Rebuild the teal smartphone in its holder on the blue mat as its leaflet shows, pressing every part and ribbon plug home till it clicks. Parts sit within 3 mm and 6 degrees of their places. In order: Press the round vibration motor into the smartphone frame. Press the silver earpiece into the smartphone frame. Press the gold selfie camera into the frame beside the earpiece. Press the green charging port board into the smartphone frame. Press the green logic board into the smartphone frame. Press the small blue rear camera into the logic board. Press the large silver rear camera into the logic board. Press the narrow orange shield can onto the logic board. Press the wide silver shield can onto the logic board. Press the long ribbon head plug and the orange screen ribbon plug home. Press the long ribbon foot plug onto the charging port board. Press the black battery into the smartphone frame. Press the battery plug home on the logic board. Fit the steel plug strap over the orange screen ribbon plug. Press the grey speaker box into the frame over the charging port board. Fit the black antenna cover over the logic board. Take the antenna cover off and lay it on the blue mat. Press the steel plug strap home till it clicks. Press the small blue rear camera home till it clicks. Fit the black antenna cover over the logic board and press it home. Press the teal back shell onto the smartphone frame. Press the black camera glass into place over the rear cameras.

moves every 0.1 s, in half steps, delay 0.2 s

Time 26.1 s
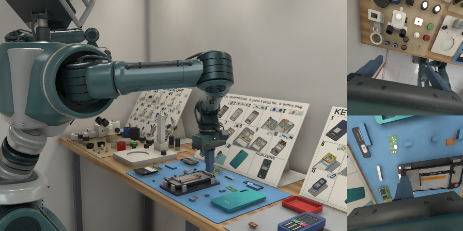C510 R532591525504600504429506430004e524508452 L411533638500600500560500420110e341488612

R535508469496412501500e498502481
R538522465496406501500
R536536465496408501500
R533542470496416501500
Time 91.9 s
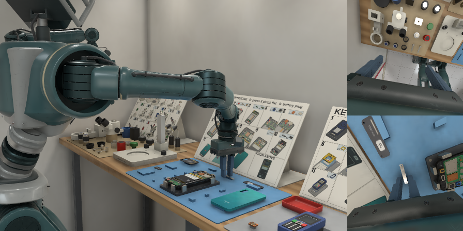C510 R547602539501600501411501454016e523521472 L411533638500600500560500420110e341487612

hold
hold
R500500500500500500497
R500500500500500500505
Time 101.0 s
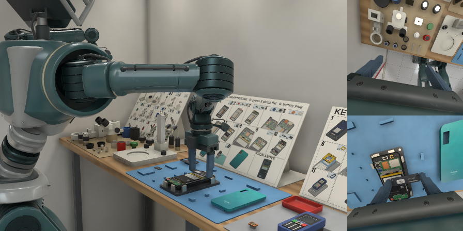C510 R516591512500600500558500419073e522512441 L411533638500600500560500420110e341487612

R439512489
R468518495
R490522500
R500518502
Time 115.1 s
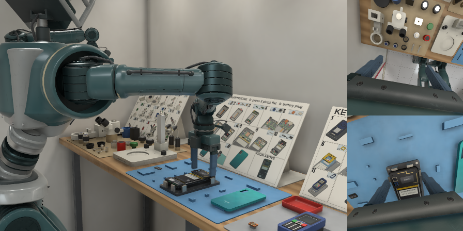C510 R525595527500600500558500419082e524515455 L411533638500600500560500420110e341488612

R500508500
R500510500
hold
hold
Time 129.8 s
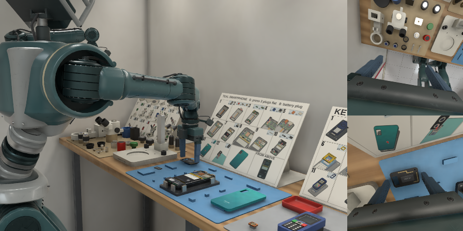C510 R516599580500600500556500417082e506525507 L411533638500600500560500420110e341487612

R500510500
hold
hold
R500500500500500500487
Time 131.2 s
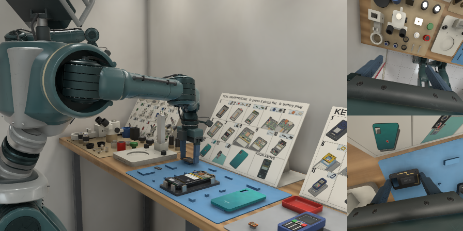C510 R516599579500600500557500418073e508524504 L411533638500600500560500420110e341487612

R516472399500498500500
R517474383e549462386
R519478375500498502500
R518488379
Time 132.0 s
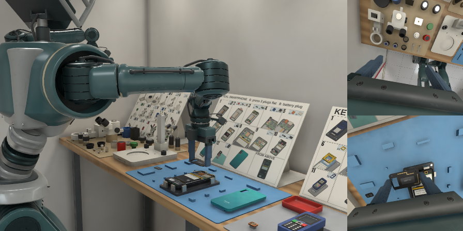C510 R524591534500600500558500419073e524514459 L411533638500600500560500420110e341488612

R503524488
R502520498
R500514502
hold
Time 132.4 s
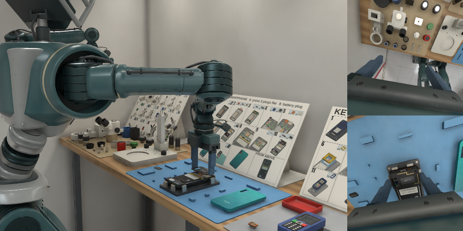C510 R525596527499600499558500419073e524516456 L411533638500600500560500420110e341488612

hold
R500500500
hold
R500500500500500500510
R500500500500500500505
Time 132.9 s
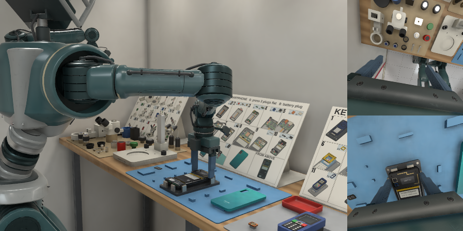C510 R525597527500600500558500419073e524516456 L411533638500600500560500420110e341488612

hold
hold
hold
R500494500
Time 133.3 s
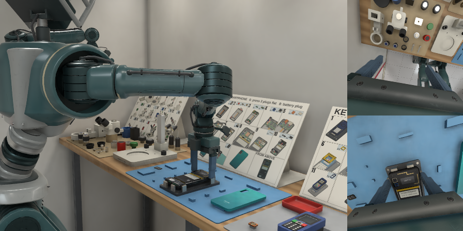C510 R525597527500600500558500419078e524516456 L411533638500600500560500420110e341488612

R500488500
R500490500
R500496500500500500460
R500500498500500500460
R500500498500500500465
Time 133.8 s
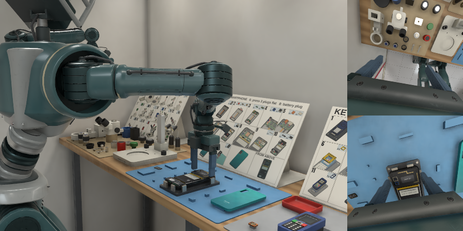C510 R525595527500600500558500419076e524515455 L411533638500600500560500420110e341488612

hold
hold
R500504500
R500508500
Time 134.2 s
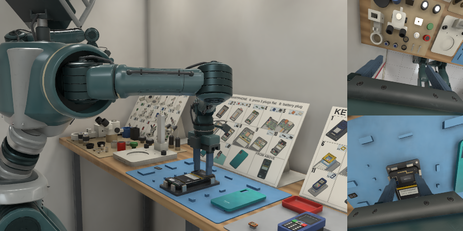C510 R525595527500600500558500419040e524515455 L411533638500600500560500420110e341488612

R500512500
R500516500
R500524500
R500532500
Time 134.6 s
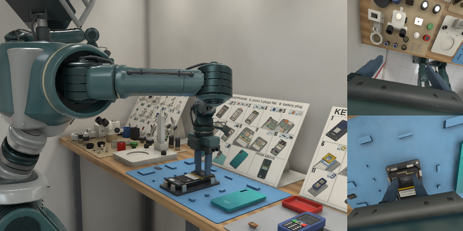C510 R525596527500600500558500419036e524516455 L411533638500600500560500420110e341488612

R500534500
hold
hold
R500516500
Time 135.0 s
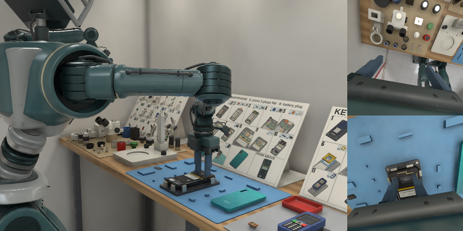C510 R525596527500600500558500419036e524516456 L411533637500600500560500420110e341488612

R500500500e500492498
R503484495e498484489
R509472488
R520476465
R531488443500500500540
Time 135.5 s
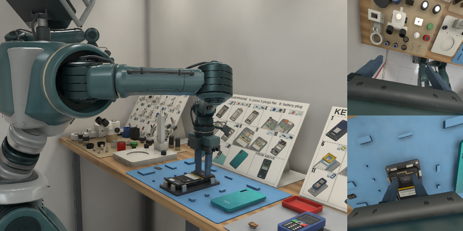C510 R525595527499600499558500419036e524515455 L412533638500600500560500420110e341487612

R545500418500500500540
R554508401500500500540
R558514394500500500539
R555518397
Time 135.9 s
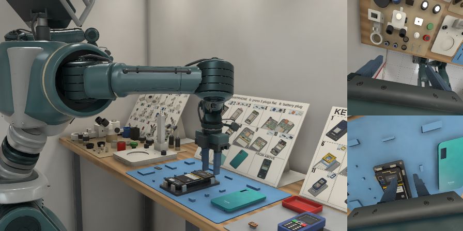C510 R534592512500600500558500419051e522514438 L411533638500600500560500420110e341487612

R548522412e479502444
R537522432
R523518458
R511516480
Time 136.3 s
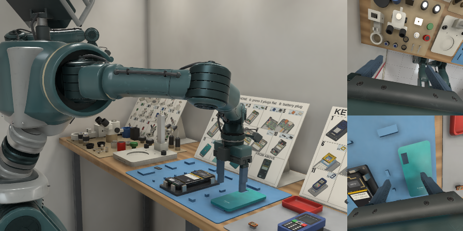C510 R546596491499600500558501419085e517515425 L411533638500600500560500420110e341487612

R504510493
hold
hold
hold
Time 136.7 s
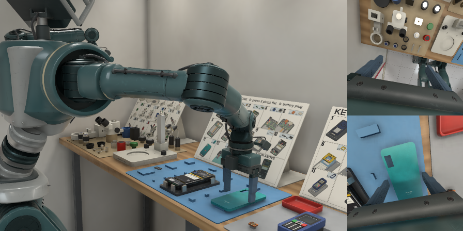C510 R548599487499600500558500419085e516516424 L411533638500600500560500420110e341487612

R500506500498500500500
R500510500
R500512500
R500510500
R500506500
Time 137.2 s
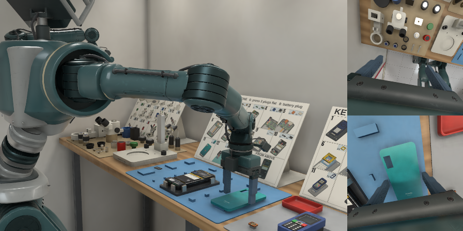C510 R548601487500600499558500419085e517516424 L411533638500600500560500420110e341487612

hold
hold
R500500500500500500489
hold
hold
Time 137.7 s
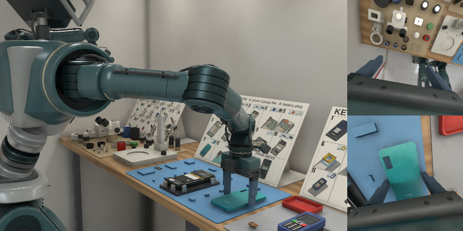C510 R548602487500600499558499419085e517516425 L411533638500600500560500420110e341487612

hold
hold
R500500500500500500496
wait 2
R500492500
R497482503
R484476517
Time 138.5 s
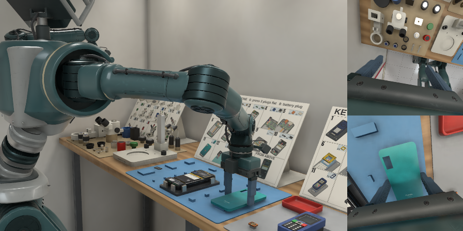C510 R548602487500600499558499419077e517516425 L411533638500600500560500420110e341487612

R467472532
R450470553
R435470566
R424474576e517484545
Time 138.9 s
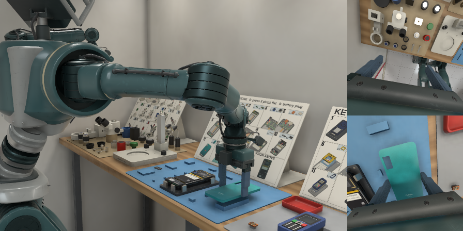C510 R541595494500600499558499419077e517515426 L411533638500600500560500420110e341487612

R423480580502500500500e521486556
R424488578e519494562
R430498569502500502500e517498563
R443508555
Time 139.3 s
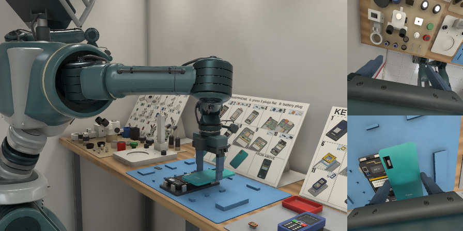C510 R524591510500600499558499419077e522512438 L411533638500600500560500420110e341488612

R458516542
R477524522
R494524507
R502520500
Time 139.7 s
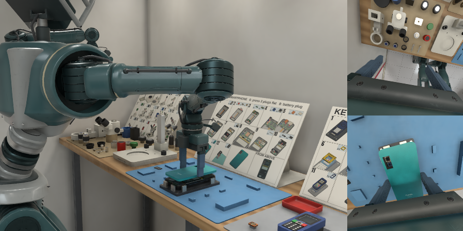C510 R514594519499600499558500419077e524514448 L411533638500600500560500420110e341488612

R502512500
R500506498
hold
hold
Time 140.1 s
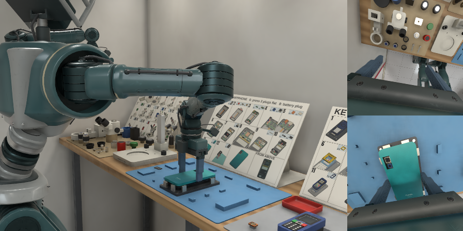C510 R514597519499600500558500419077e524515449 L411533638500600500560500420110e341488612

hold
R500500500
R500498500
hold
R500500500500500500510
R500502500500500500505
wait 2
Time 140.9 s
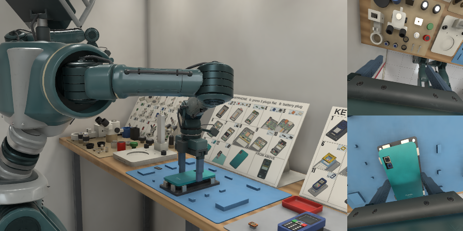C510 R514597519499600500558500419083e524515449 L411533638500600500560500420110e341488612

hold
R500492500
R500486500
R500488500
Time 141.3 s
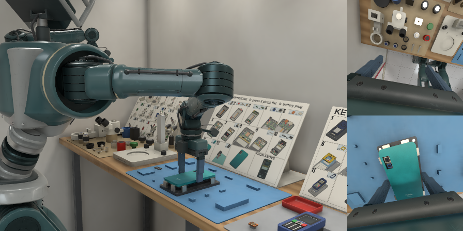C510 R514597519499600500558500419082e524515449 L411533638500600500560500420110e341488612

R500494500500500500460
hold
hold
hold
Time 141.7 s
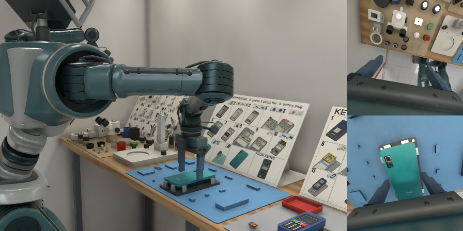C510 R514595519499600500558500419078e524515448 L411533638500600500560500420110e341488612

R500502502
R500504502
R500508500
R500512500
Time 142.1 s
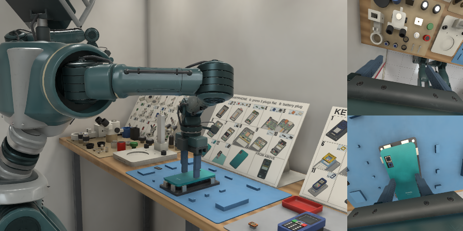C510 R514595519499600500558500419046e524515448 L411533638500600500560500420110e341488612

R500518500
R500524500
R500532498500500500500
R500532498
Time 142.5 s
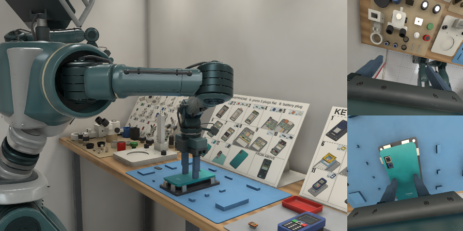C510 R514596520500600500558500419042e524515449 L411533637500600500560500420110e341487612

R500532498
hold
hold
R500512498
R500496500
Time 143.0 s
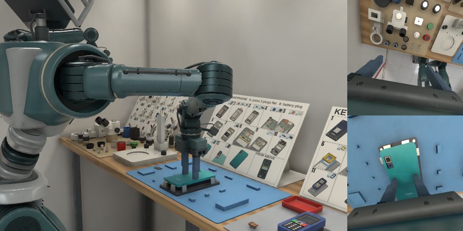C510 R514596520500600500558500419042e524516449 L411533637500600500560500420110e341488612

R497484505
R491476514500498500500
R475482538500496500500e504488540
R462494563500494500500e506494569
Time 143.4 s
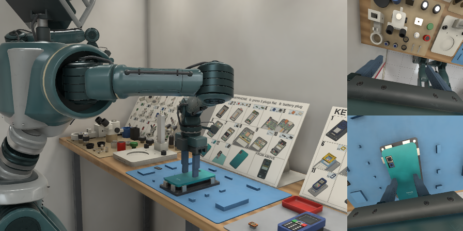C510 R514594520499600500558500419042e524515449 L411533638500600500560500420110e341488612

R446506587500492498500e499506598
R434514604500492500500e492512619
R431518612500492500500
R431520612502490500500
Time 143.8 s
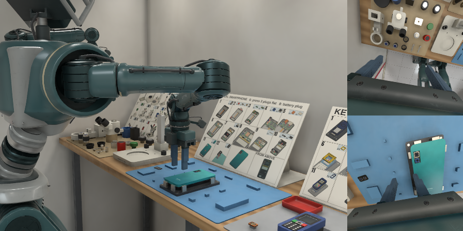C510 R502594539500600499563499422042e523515470 L411533638500600500560500420110e341488612

R441522594502492500500
R456522570500494500500
R472520543
R487516524502498500500
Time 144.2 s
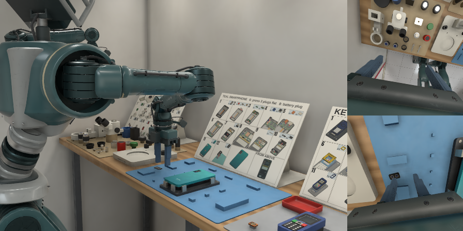C510 R488599559500600499568499426042e516520493 L411533638500600500560500420110e341487612

R496510509
hold
hold
hold
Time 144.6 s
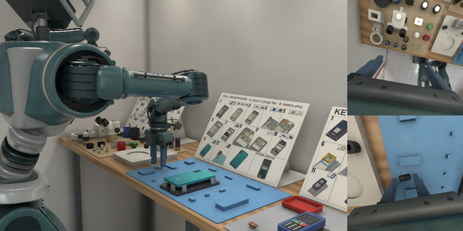C510 R486601562500600500568500427042e514522496 L411533638500600500560500420110e341487612

R500510500
R500520500500498500500
R500518500
R500512500
hold
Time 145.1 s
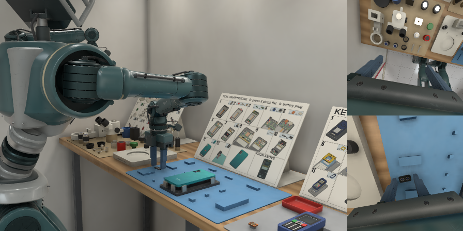C510 R486603562500600500569500427042e514524496 L411533638500600500560500420110e341487612

R498506500500500500486
hold
hold
hold
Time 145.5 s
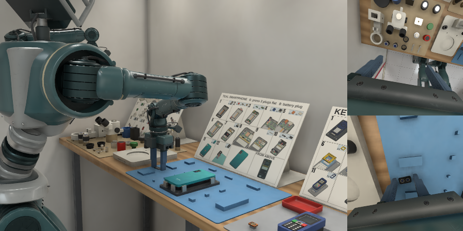C510 R486604563500600500569500427033e514524496 L411533638500600500560500420110e341487612

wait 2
R503490497500504500500
R506476493500508500500
R515464487500520500500
R525464479500536500500
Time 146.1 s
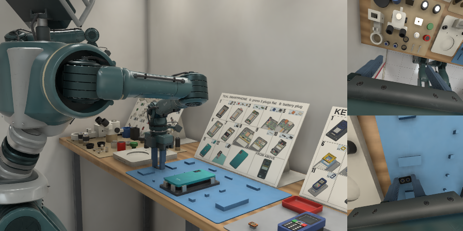C510 R487602562500600500567500425031e514522495 L411533638500600500560500420110e341487612

R538468467500554500500
R549472455500570500500e524472446
R559476445500584500500
R567480439500594500500
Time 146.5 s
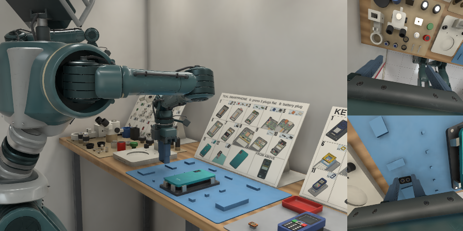C510 R495594555500600500533500405031e519517486 L411533638500600500560500420110e341488612

R569484439498598500500
R567488439498598498500
R561496444498590498500
R553502452500578500500
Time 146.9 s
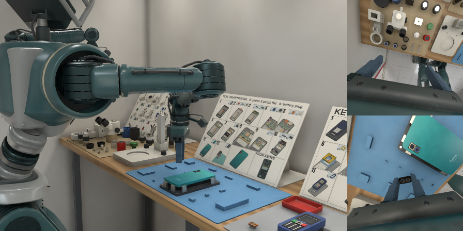C510 R508591543500600500469500405031e522515474 L411533638500600500560500420110e341488612

R543508462500562500500
R529512471500542500500
R516516483498524500500e502502490
R508520493500512500500e500502500
